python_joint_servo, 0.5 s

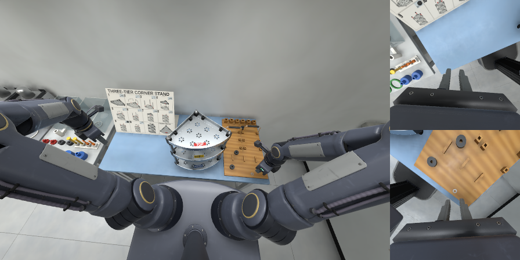R joints 19 17 -8 137 -44 22 -31, 270 -311 114, 0 0 -100, 71 -71 -1, 22. L joints 30 8 -12 107 -17 53 -64, 309 475 231, 0 0 -100, -50 -86 0, 20. Torso joints 524. Base. Camera 42 6 785, 55 4 -83, 8 -100 0
right.servo_j([0.336, 0.305, -0.135, 2.398, -0.775, 0.390, -0.533])
right.gripper.move(0.022)
left.servo_j([0.522, 0.133, -0.214, 1.864, -0.289, 0.926, -1.112])
left.gripper.move(0.020)
torso.move(0.524)
base.move(0.000, 0.000, 0.000)

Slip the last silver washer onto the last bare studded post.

right.servo_j([0.183, 0.564, -0.393, 2.383, -1.038, 0.114, -0.261])
left.servo_j([0.522, 0.132, -0.215, 1.865, -0.289, 0.926, -1.112])
